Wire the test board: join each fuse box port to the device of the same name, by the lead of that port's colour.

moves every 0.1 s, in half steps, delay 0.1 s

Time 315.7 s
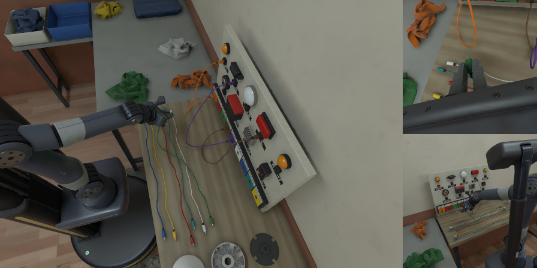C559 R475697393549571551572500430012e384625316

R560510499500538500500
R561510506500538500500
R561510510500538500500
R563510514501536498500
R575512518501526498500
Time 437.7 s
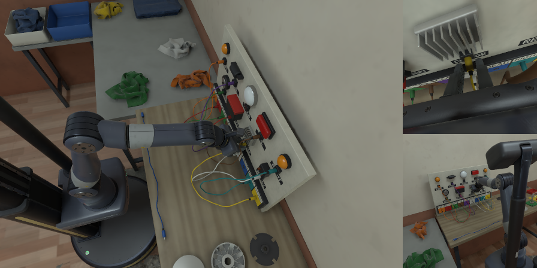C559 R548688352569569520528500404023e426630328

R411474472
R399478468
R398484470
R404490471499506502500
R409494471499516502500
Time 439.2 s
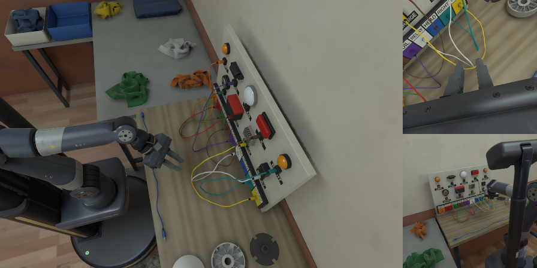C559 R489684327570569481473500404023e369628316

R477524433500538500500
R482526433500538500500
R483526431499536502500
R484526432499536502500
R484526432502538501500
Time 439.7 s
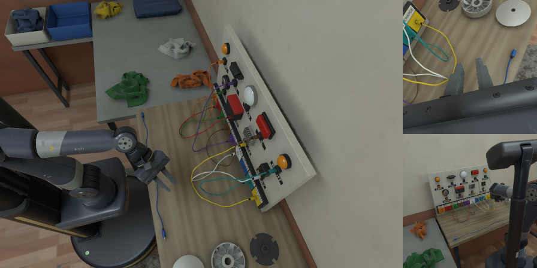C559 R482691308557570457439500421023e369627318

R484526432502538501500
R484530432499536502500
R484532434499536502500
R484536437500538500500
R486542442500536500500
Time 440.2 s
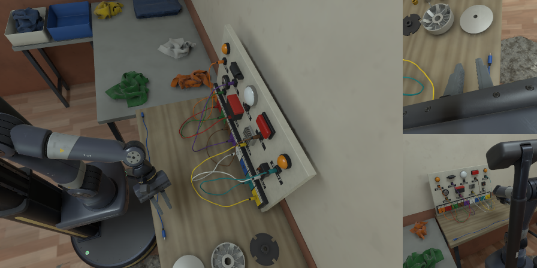C559 R477698290538571441416500446023e377625323

R488552448500536500500
R489558458500532500500
R493560471499520502500
R495554484
R498530495
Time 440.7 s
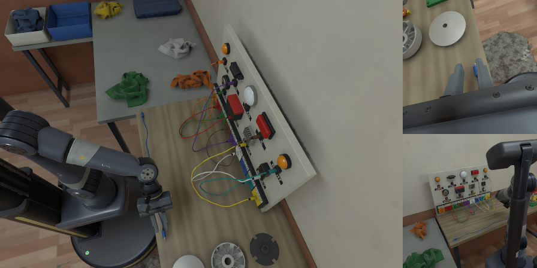C559 R474712277520571432404500472023e393624323

R500508500
hold
R498500499
R498504499
R499522497
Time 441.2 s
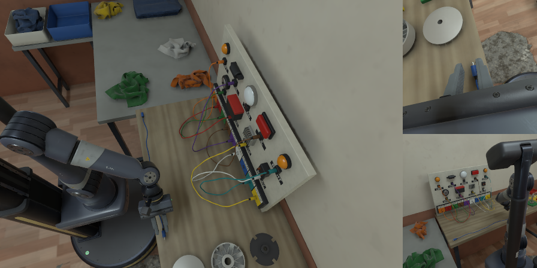C559 R474716277519571432404500472023e396624323

R499540497
R501544498
R501538498
R501530498
R498524499
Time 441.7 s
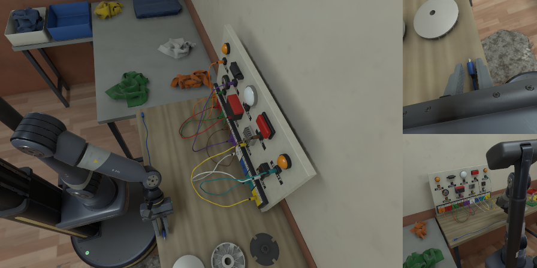C559 R474725276519571432404500472023e404624322

R497514501
hold
R500500500501500498477
hold
hold
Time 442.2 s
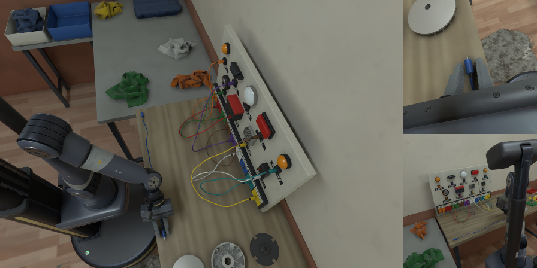C559 R474728276520571432404500472022e406625322

hold
hold
hold
R502476501
R504450505500496500500
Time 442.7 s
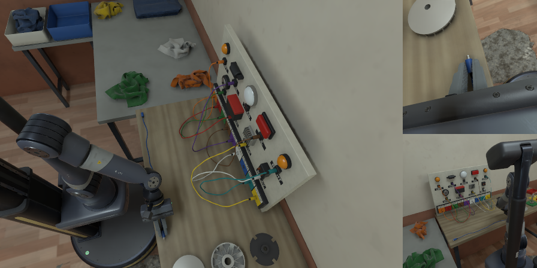C559 R474728276520571432404500472012e406625322

R504436509500484500500
R506438515500470500500
R510438524500464500500
R512444532500464500500
R516450541500462500500
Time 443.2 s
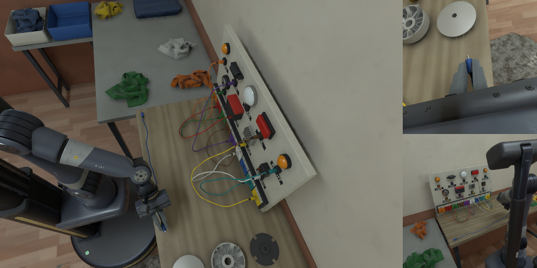C559 R476712281534571438412500452012e388624324

R520458547500462500500
R523466554500462500500
R524474556500462500500
R523480558500462500500
R524484561501462498500
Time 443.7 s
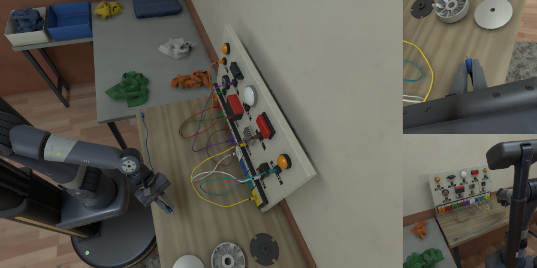C559 R481702295553571454435500424012e374626323

R527486560501462498500
R528488561502462501500
R532490558502462501500
R536492556500462500500
R540494552500462500500
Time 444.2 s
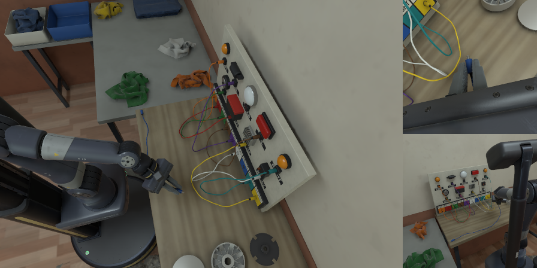C559 R489699311566571475465500406012e372627322

R546496550501462498500
R549500545501462498500
R552500542500462500500
R555502537500462500500
R560506533500462500500
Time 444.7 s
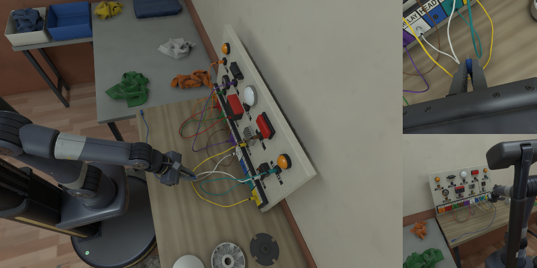C559 R502698323570571499499500400012e382625323

R561508526501462498500
R565510524501464498500
R577514526500474500500
R591516529500488500500
R599518531
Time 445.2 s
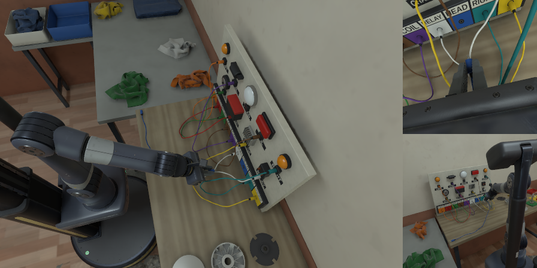C559 R521701330567571519527500404012e403624323

R596518529
R581516526
R560510519
R531504510
R508500502
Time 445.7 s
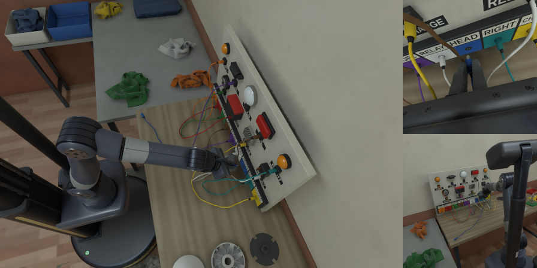C559 R542706337567571520528500404012e425629324

hold
hold
hold
hold
hold
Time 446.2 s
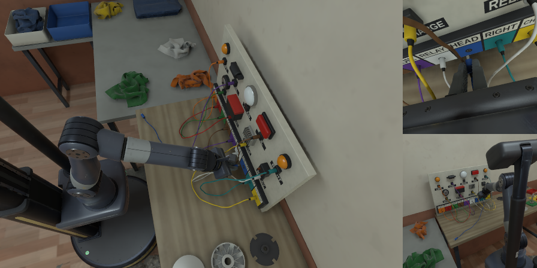C559 R543705337568571520528500404012e426630324

hold
hold
hold
R500502500
R504516500
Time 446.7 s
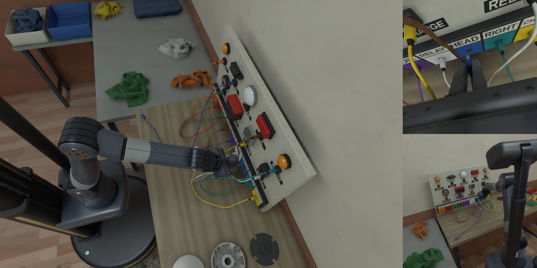C559 R543705337568571520528500404012e426630324

R508530502
R510536503
R511534504501500498500
R516524504
R518510505
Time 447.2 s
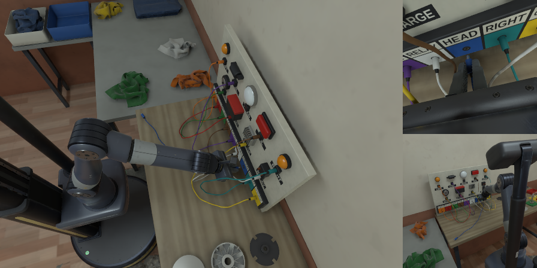C559 R546714338568571520528500404012e431632324

R516502504
R514500503
R514498503
R513498505
R513498505
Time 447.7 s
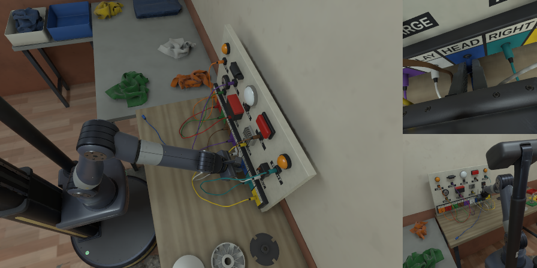C559 R550714339568571520528500404012e436634325

R519498503
R520498504499500497500
R524500506
hold
hold
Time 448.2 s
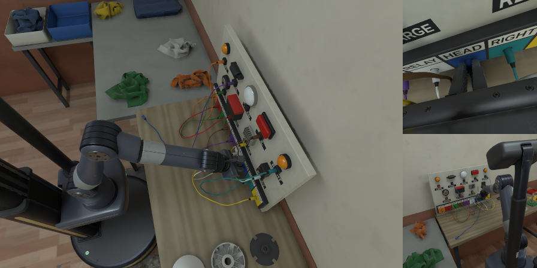C559 R551714340567572520528500404012e438635325

R506500501
R496500498
R495498497
R495498497
hold
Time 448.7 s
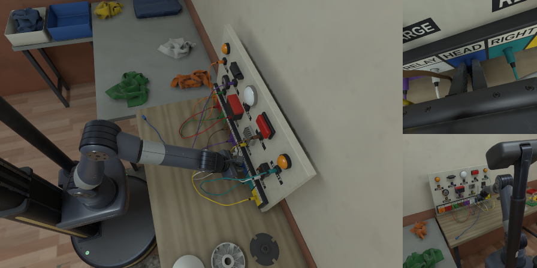C559 R551714340568570520528500404012e437635325

hold
R496498498500500500511
hold
hold
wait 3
R479488493
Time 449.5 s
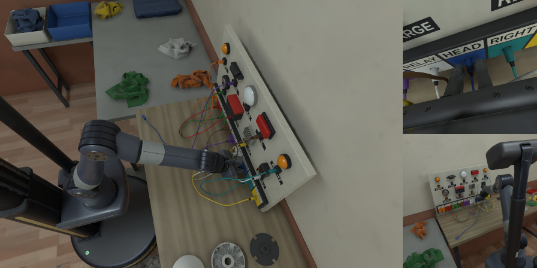C559 R551714339568570520528500404023e436634325

R455474487
R428462477
R411462472
R401462469
R398466470500498500500
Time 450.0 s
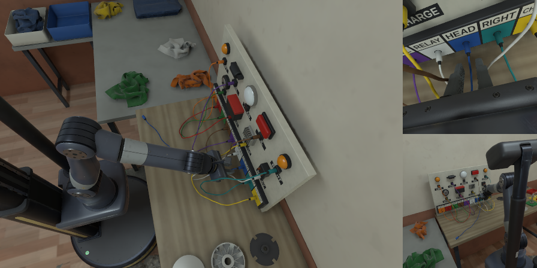C559 R540709336568570520528500404023e422628323

R403470470500490500500
R406472472500480500500
R410476476499472502500
R414478483499464502500
R416478495500460500500
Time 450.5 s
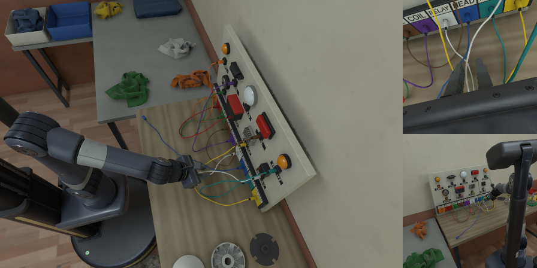C559 R511700328565570528540500408023e397624322

R417480507502460501500
R420486525500462500500
R424492539500460500500
R433498552500460500500
R440502561499460502500
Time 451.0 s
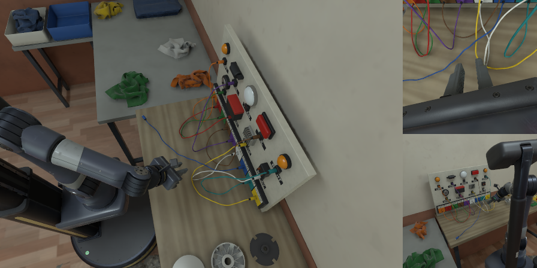C559 R489696332551570549570499428023e384624326

R447504569499460502500
R452504572502462501500
R453506574502460501500
R451506573500460500500
R453506574500462500500
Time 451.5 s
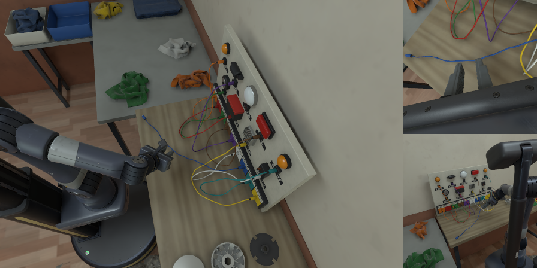C559 R474697351530570564591500458023e380625325

R453506574500462500500
R454506573502462501500
R454506573502462501500
R454504573500462500500
R453506574500460500500
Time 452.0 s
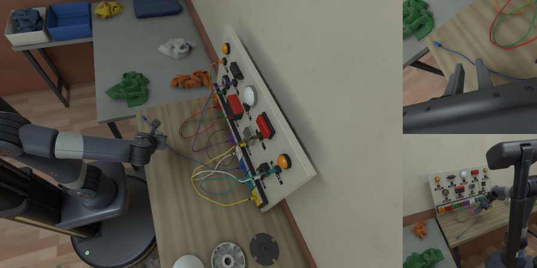C559 R462699371506571571600500492023e382625322

R453506574500460500500
R454506573502462501500
R453506574502462501500
R454508573500462500500
R454514573500462500500
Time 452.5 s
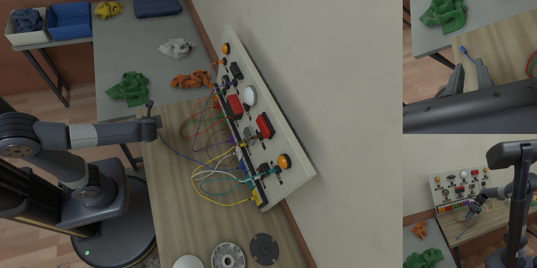C559 R449701391480571568596500528023e391624322

R455522571502462501500
R460538565502464501500
R466552554500468500500
R478558536500480500500
R488552518
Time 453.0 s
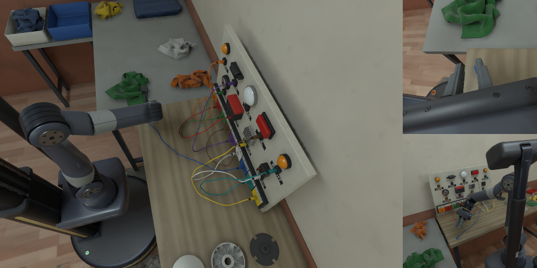C559 R438709409459571557581500559023e405625331

R495530504
hold
hold
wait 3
R503498499
hold
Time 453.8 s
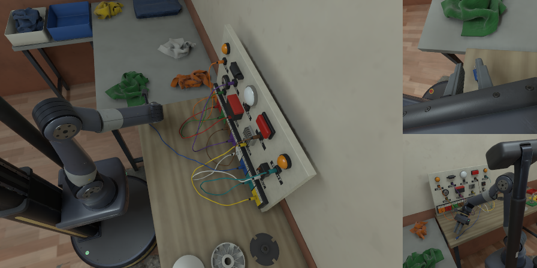C559 R436716411457571556579500561023e409626335

hold
hold
R505522496
R510544494500498500500
R510548494
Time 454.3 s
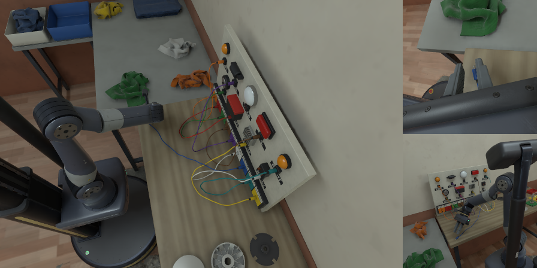C559 R437718411457571556579500561023e410626336

R505540496
R499532497
R501524498
R501512498
hold
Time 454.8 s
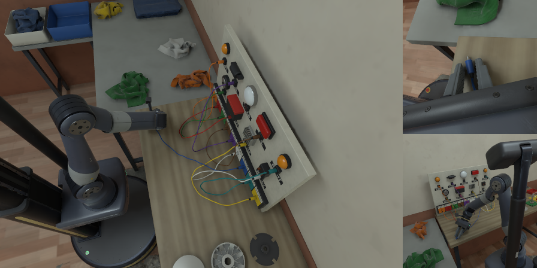C559 R438728411456571555578500562023e416628341

hold
R498500499500500500477
hold
hold
hold
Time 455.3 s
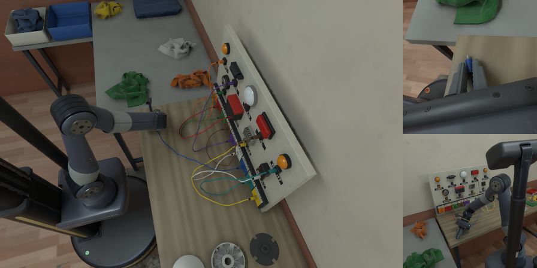C559 R438729411456571556578500562012e416629341

hold
hold
R499476497
R502452496500502500500
R507432492500514500500
R509420487500528500500
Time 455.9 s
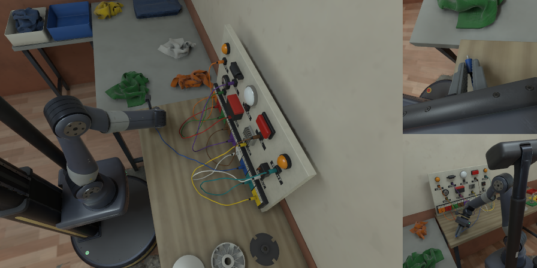C559 R438722410457571556580500561012e414627339

R513416480500536500500
R519420474502536501500
R524424468502536501500
R529426463500536500500
R534432459500536500500
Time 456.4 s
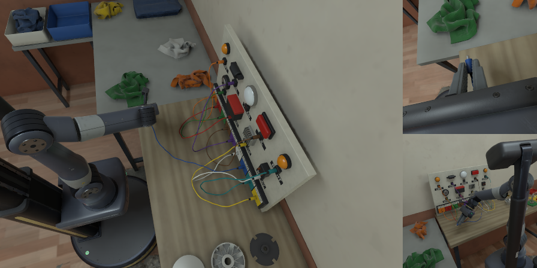C559 R443701404478570567595500531012e395624324

R537438454500538500500
R538442450500538500500
R541444450500536500500
R541444450500536500500
R541444450500536500500
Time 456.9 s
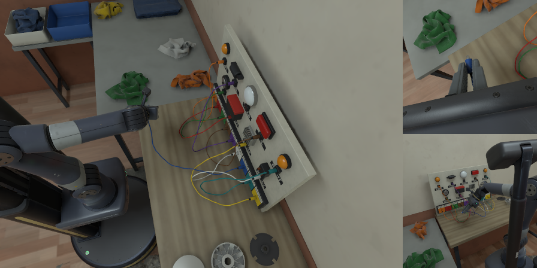C559 R452686392500570571600500501012e379625316

R541444450498538499500
R543444450500538500500
R541444450500536500500
R541444450500536500500
R541444450500538500500
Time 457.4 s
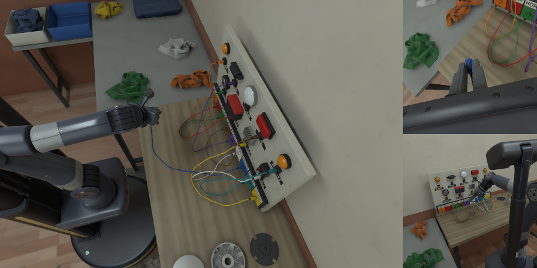C559 R464669377526570566593500463012e369628316

R543444450500538500500
R543444450500536500500
R545446451500536500500
R552448455500538500500
R558452461498538499500
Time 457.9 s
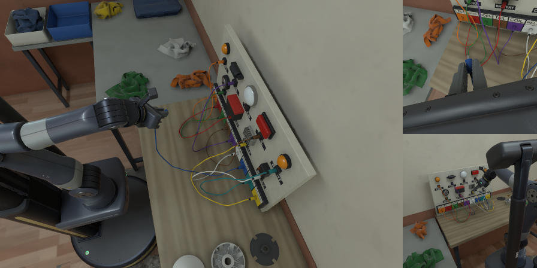C559 R474656365545570555577500436012e367628318

R565460472498536499500
R574466481500536500500
R582476492500538500500
R582486504500538500500
R584494514500538500500
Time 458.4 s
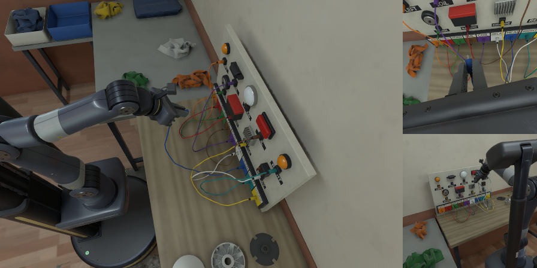C559 R495645359562571533547500412012e378625319

R585498519500536500500
R591502525501522498500
R598506529501508498500
R603506529
R598504529
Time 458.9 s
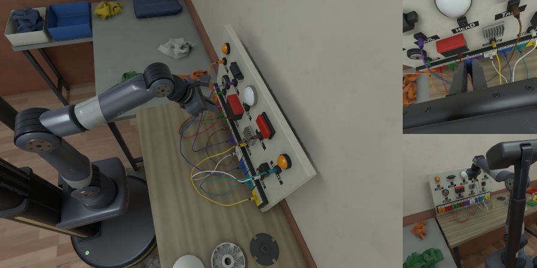C559 R520645365568571520528500404012e401624325

R579504522
R556502514
R528500506
hold
hold
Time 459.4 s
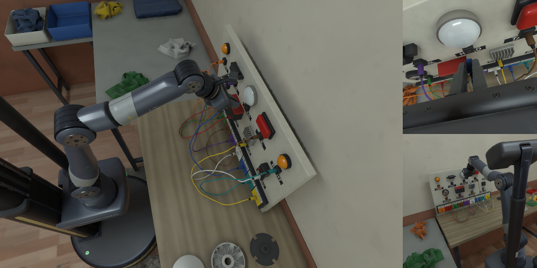C559 R536646370568571520528500404012e420628332

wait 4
R496498498
hold
R498498499
hold
hold
R503516499
